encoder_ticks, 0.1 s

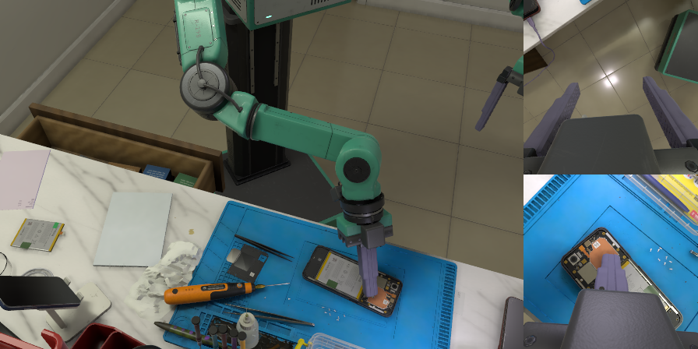R joints 54 23 -66 73 29 -70 60, 649 -145 26, 52 -9 -85, -17 -99 0, 0. L joints 102 32 -95 74 104 -87 -28, 574 149 196, 4 -14 -99, -94 -34 1, 80. Torso joints 683. Camera 903 -479 786, -57 28 -77, 44 90 0
2657,2305,1301,2882,2374,1256,2725,0,3212,2409,968,2886,3227,1056,1729,80,683

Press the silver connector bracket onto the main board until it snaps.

2657,2304,1300,2878,2376,1258,2724,0,3211,2407,968,2883,3227,1056,1728,80,683
